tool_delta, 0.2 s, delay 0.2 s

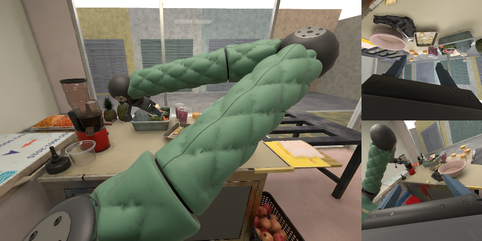R 552 173 239, -68 7 73, 73 21 65, 110. L -137 213 643, 30 63 72, -83 -20 52, 76. Camera 1391, 0 38 93, 100 1 0

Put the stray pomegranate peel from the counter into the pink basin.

R500500500500500500500 L522438580516510509500
